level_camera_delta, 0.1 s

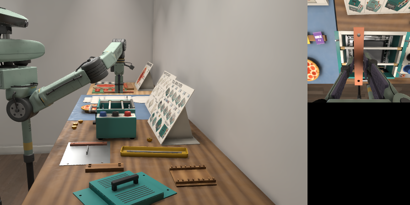R -191 262 1647, -1 100 0, 14 0 -99, 23. Base. Camera 473, 0 20 98, 100 -2 0

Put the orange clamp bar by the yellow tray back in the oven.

R482506550501501499490 B500500500
